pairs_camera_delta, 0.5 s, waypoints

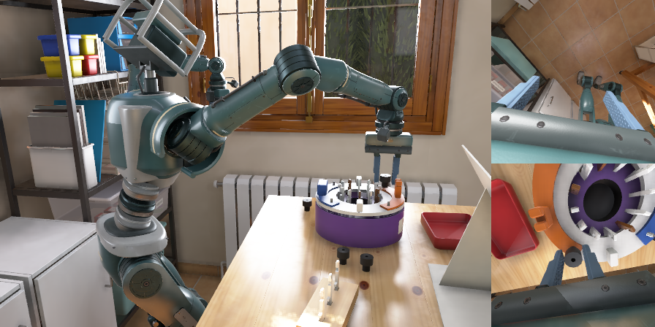R 362 40 1099, 1 97 26, -97 -5 23, 32. L -102 -173 1664, 3 96 27, 48 22 -85, 110. Base. Camera 465, -3 -96 -27

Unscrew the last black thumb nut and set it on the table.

R: position x=+0 y=-1 z=+0 rotation rx=-0.2 ry=-6.4 rz=-1.7 grip=-12 | L: position x=+0 y=+0 z=+0 | base forward=+0 left=+0 turn_left=+0.0
